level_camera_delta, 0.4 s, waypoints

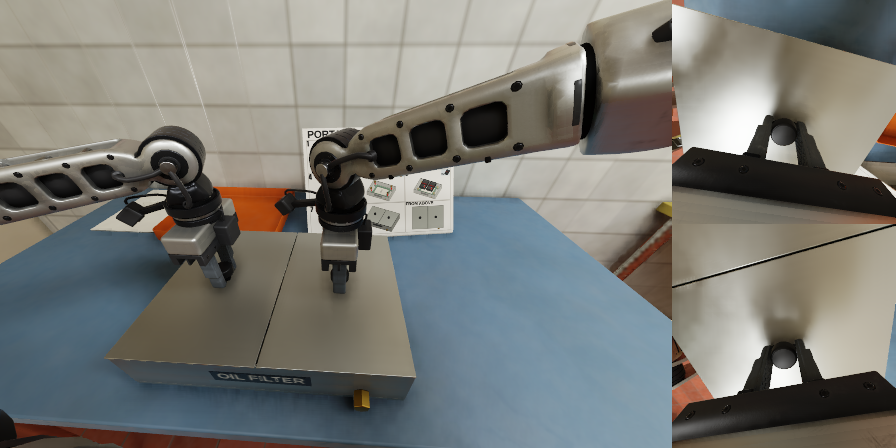R 7 301 263, 0 100 0, 6 0 100, 31. L -200 301 274, 0 100 0, 6 0 100, 31. Base. Head 19 36. Camera 405, 0 58 81, 100 0 0

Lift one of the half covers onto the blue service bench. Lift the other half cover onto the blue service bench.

R505475500500500500469 L500491500500500500469 B500500500
